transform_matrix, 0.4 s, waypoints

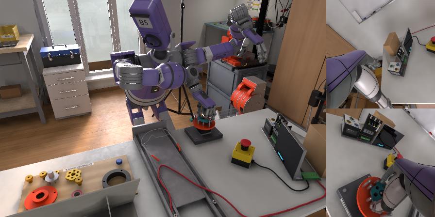R 448 90 98, 3 -3 -100, 91 40 1, 34, tips 16 12 124, 15 77 126, 6 45 62, -10 43 56. L 379 372 335, 0 0 -100, -94 -34 0, 96, tips 15 12 123, 21 -106 124, 4 -106 125, -13 -107 122. Base. Camera 1212 -469 688, -79 35 -50, 41 91 -1
right matrix: -0.404 0.914 0.026 0.448 0.914 0.405 -0.035 0.090 -0.042 0.010 -0.999 0.098; gripper: 0.034; thumb: 0.016 0.012 0.124; index: 0.015 0.077 0.126; middle: 0.006 0.045 0.062; ring: -0.010 0.043 0.056
left matrix: 0.339 -0.941 -0.002 0.379 -0.941 -0.339 -0.002 0.372 0.001 0.003 -1.000 0.335; gripper: 0.096; thumb: 0.015 0.012 0.123; index: 0.021 -0.106 0.124; middle: 0.004 -0.106 0.125; ring: -0.013 -0.107 0.122
base: 0.000 0.000 0.000

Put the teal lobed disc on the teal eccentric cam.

right matrix: -0.404 0.914 0.025 0.448 0.914 0.405 -0.035 0.090 -0.042 0.008 -0.999 0.097; gripper: 0.019; thumb: 0.015 0.023 0.123; index: 0.016 0.067 0.124; ring: -0.010 0.042 0.056
left matrix: 0.339 -0.941 -0.002 0.380 -0.941 -0.339 -0.002 0.372 0.001 0.003 -1.000 0.335
